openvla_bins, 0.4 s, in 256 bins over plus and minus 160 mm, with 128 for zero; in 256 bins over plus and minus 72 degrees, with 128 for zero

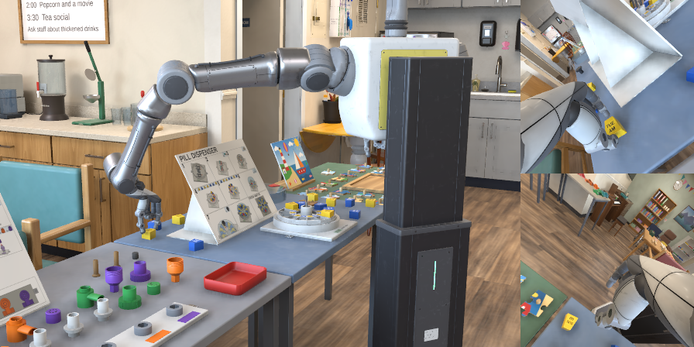R 437 -71 2397, 0 98 19, 92 8 -39, 35, tips 13 15 134, 16 86 135, 7 47 80, -11 43 71. L -347 169 2037, 0 98 19, -56 16 -81, 23, tips 14 -22 134, 16 -77 136, 7 -47 80, -11 -43 72. Base. Camera 600, 0 -98 -20

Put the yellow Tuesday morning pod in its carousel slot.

128 128 128 128 128 128 87 128 128 128 128 128 128 128 128 128 128 128 128 128 133 129 128 128 128 8 128 125 127 129 135 126 128 128 126 128 128 126 128 128 128
